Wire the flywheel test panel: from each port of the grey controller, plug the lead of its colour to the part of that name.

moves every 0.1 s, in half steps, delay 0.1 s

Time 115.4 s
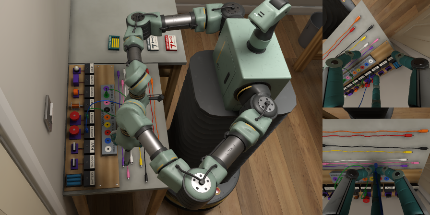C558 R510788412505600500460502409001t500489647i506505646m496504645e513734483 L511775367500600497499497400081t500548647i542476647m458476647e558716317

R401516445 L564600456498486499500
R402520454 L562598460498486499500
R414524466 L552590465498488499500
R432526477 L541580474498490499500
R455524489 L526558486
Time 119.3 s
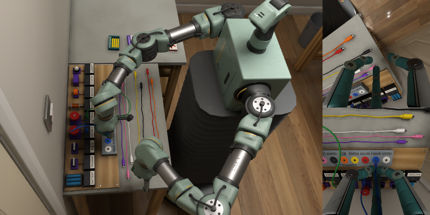C558 R486800401502600500459501409001t500489647i506505646m496504645e519736463 L525802358501600496510496401030t500537647i514492647m486492647e571731309

R502530505501500504500
R502522505
R503516503
R503514503
R503514503
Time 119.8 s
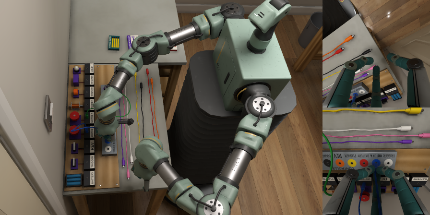C558 R486806401500600501459501409001t500489647i506505646m496504645e520739463 L525802358501600496510496401030t500537647i514492647m487492647e571730309

R503516503
R503522503
R503524503
R502528505
hold
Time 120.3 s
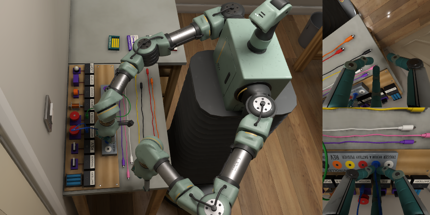C558 R486808401500600500459500409001t500489647i506505645m496505645e520741462 L525802358501600496510496401030t500537647i514492647m487492647e570731309

R504518506
R502512505
R502506505
R502504505
hold
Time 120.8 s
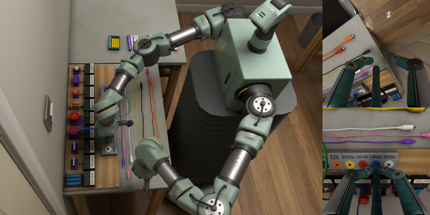C558 R486808401500600501459501409001t500489647i506505646m496505645e520741462 L525803358501600496510496401030t500537647i514492647m487492647e570731309

hold
R505504504t500498499i502501500m497501500
Rt500496499i504502500m496502500
Rt500495499
R502502505t500495499i504501500m496502500
Rt500495499i504501500m496502500
